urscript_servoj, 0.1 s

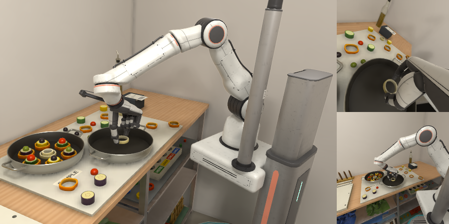R joints -66 30 93 -59 104 109, 370 411 69, 0 -1 -100, 39 -92 1, 30, tips 22 32 176, 22 103 178, 9 64 89, -14 61 80, -31 59 72. Torso joints 530. Base. Camera -501 1053 599, 65 -68 -35, -70 -71 8
servoj([-1.1468, 0.5223, 1.6156, -1.0296, 1.8067, 1.9068])
rq_move(198)
set_thumb([0.022, 0.032, 0.176])
set_index([0.022, 0.103, 0.178])
set_middle([0.009, 0.064, 0.089])
set_ring([-0.014, 0.061, 0.080])
set_little([-0.031, 0.059, 0.072])
set_torso([0.530])
set_base([0.000, 0.000, 0.0000])

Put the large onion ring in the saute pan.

servoj([-1.1455, 0.5201, 1.6258, -1.0142, 1.7774, 1.9238])
rq_move(227)
set_thumb([0.023, 0.041, 0.175])
set_index([0.023, 0.094, 0.176])
set_middle([0.009, 0.063, 0.089])
set_ring([-0.014, 0.062, 0.079])
set_base([0.000, 0.000, 0.0001])
